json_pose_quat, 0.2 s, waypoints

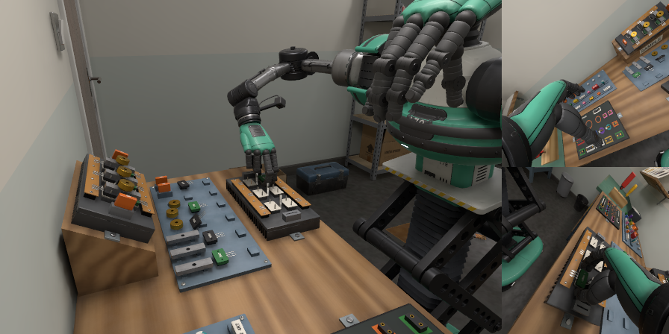R 410 -191 49, 0 1 -100, 2 100 1, 45, tips 15 17 125, 24 77 126, 6 76 125, -10 40 66, -22 39 59. L 432 242 319, 0 0 -100, -100 0 0, 96, tips 15 12 123, 21 -106 124, 4 -106 125, -13 -107 122, -28 -104 102. Base. Camera 736 500 387, -36 -85 -38, -92 39 0
{"right": {"position": [0.410, -0.191, 0.049], "rotation": [0.000, 0.008, 1.000, 0.005], "gripper": 0.045, "thumb": [0.015, 0.017, 0.125], "index": [0.024, 0.077, 0.126], "middle": [0.006, 0.076, 0.125], "ring": [-0.010, 0.040, 0.066], "little": [-0.022, 0.039, 0.059]}, "left": {"position": [0.432, 0.242, 0.319], "rotation": [0.001, 0.707, -0.707, 0.000], "gripper": 0.096, "thumb": [0.015, 0.012, 0.123], "index": [0.021, -0.106, 0.124], "middle": [0.004, -0.106, 0.125], "ring": [-0.013, -0.107, 0.122], "little": [-0.028, -0.104, 0.102]}, "base": [0.000, 0.000, 0.000]}

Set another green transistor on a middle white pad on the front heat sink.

{"right": {"position": [0.410, -0.191, 0.054], "middle": [0.007, 0.076, 0.125], "ring": [-0.010, 0.041, 0.066], "little": [-0.021, 0.039, 0.060]}}
